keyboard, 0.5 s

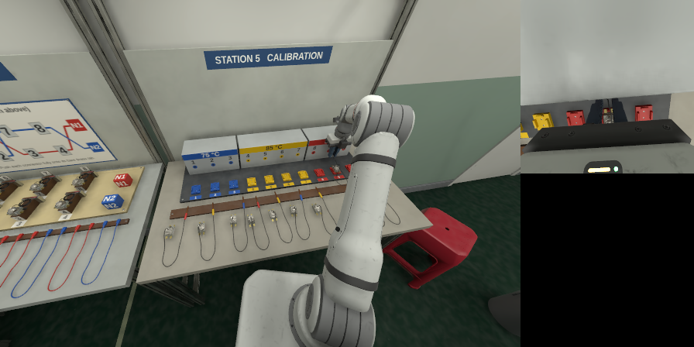R 366 568 677, -1 100 8, 98 0 18, 16. Base. Head 5 46. Camera 637, 0 72 69, 100 0 0

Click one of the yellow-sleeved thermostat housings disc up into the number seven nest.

> a2 r22 s19 z4
